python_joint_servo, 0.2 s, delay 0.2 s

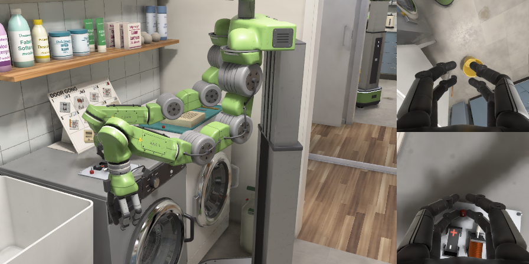R joints -21 29 37 31 91 152 -32, 565 -118 883, -16 -48 -86, -95 31 0, 10, tips 18 -13 146, 18 13 146, -18 13 147, -18 -14 147. L joints 38 10 58 51 70 -164 -22, 450 514 949, -5 6 -100, -55 83 8, 24, tips 18 20 147, 18 -20 147, -18 -20 146, -18 20 146. Torso joints 698. Base. Camera 321 1528 1573, -7 -94 -34, -100 7 0
right.servo_j([-0.363, 0.513, 0.638, 0.540, 1.583, 2.660, -0.563])
right.gripper.move(0.010)
right.move_thumb(0.018, -0.013, 0.146)
right.move_index(0.018, 0.013, 0.146)
right.move_middle(-0.018, 0.013, 0.147)
right.move_ring(-0.018, -0.014, 0.147)
left.servo_j([0.668, 0.167, 1.014, 0.888, 1.214, -2.868, -0.392])
left.gripper.move(0.024)
left.move_thumb(0.018, 0.020, 0.147)
left.move_index(0.018, -0.020, 0.147)
left.move_middle(-0.018, -0.020, 0.146)
left.move_ring(-0.018, 0.020, 0.146)
torso.move(0.698)
base.move(0.000, 0.000, 0.000)

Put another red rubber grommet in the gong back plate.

right.servo_j([-0.363, 0.510, 0.640, 0.542, 1.582, 2.660, -0.564])
right.gripper.move(0.019)
right.move_thumb(0.018, -0.018, 0.146)
right.move_index(0.018, 0.019, 0.147)
right.move_middle(-0.018, 0.013, 0.145)
right.move_ring(-0.018, -0.013, 0.145)
left.gripper.move(0.023)
left.move_middle(-0.018, -0.020, 0.147)
left.move_ring(-0.018, 0.020, 0.147)
